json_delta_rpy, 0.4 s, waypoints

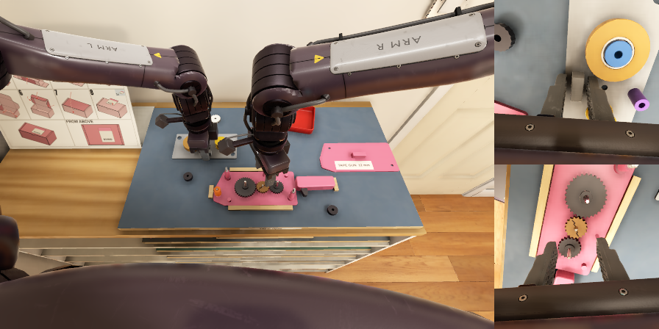R 408 -6 104, 0 0 -100, 88 47 0, 45. L 503 171 34, 0 0 -100, 99 11 0, 23. Base. Camera 126 8 585, 53 5 -85, 10 -99 0

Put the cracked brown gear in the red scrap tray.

{"right": {"position": {"x": -0.3, "y": 0.3, "z": -23.7}}, "left": {"position": {"x": 4.5, "y": 0.0, "z": 27.6}, "rotation": {"roll": 0.0, "pitch": 0.0, "yaw": 0.7}}, "base": {"forward": -0.2, "left": -0.1, "turn_left": 0.0}}
